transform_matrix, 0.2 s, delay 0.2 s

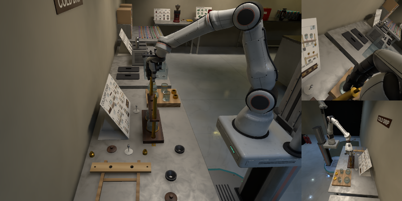R 529 -440 304, 1 0 -100, 24 -97 1, 14, tips 13 50 175, 35 80 177, 9 90 179, -15 61 80, -31 59 73. Base. Camera 618 702 840, -7 -85 -53, -100 6 3
matrix: 0.970 0.243 0.007 0.529 0.243 -0.970 -0.005 -0.440 0.006 0.006 -1.000 0.304; gripper: 0.014; thumb: 0.013 0.050 0.175; index: 0.035 0.080 0.177; middle: 0.009 0.090 0.179; ring: -0.015 0.061 0.080; little: -0.031 0.059 0.073
base: 0.000 0.000 0.000

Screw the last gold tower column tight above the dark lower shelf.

matrix: 0.971 0.241 0.003 0.527 0.241 -0.971 -0.003 -0.441 0.003 0.004 -1.000 0.304; gripper: 0.028; thumb: 0.020 0.042 0.176; index: 0.034 0.094 0.178; middle: 0.009 0.091 0.178; ring: -0.015 0.059 0.086; little: -0.031 0.057 0.079
